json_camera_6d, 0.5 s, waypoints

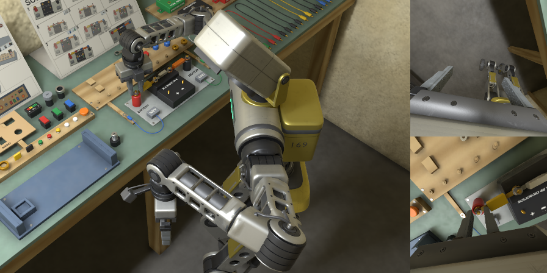R -232 -157 1877, -4 65 76, 87 -35 34, 24. L -93 198 1350, -4 64 76, -5 -77 64, 110. Base. Camera 2279, 4 -64 -76
{"right": {"position": [-0.232, -0.157, 1.877], "rotation": [-0.491, -0.677, 0.548, 0.870, -0.354, 0.343], "gripper": 0.024}, "left": {"position": [-0.093, 0.198, 1.350], "rotation": [-0.998, 0.014, -0.060, -0.050, -0.766, 0.641], "gripper": 0.110}, "base": [0.000, 0.000, 0.000]}

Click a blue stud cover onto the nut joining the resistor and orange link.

{"right": {"position": [-0.220, -0.224, 1.914], "rotation": [-0.190, -0.755, 0.627, 0.981, -0.119, 0.153], "gripper": 0.024}, "left": {"position": [-0.093, 0.198, 1.350], "rotation": [-0.998, 0.014, -0.060, -0.050, -0.766, 0.641], "gripper": 0.110}, "base": [0.000, 0.000, 0.000]}
